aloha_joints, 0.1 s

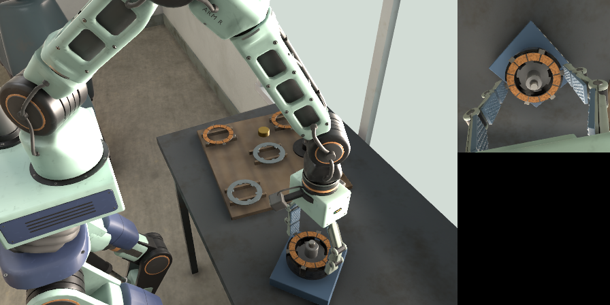R joints 41 44 9 106 -13 31 -34, 425 -265 83, 0 0 -100, -18 98 0, 102. Torso joints 348. Base. Camera 94 -702 800, 27 71 -65, 92 -39 -5
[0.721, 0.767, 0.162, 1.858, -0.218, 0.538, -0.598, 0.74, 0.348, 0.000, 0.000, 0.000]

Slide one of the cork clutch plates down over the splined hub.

[0.720, 0.779, 0.160, 1.856, -0.221, 0.529, -0.599, 0.72, 0.348, 0.000, 0.000, 0.000]
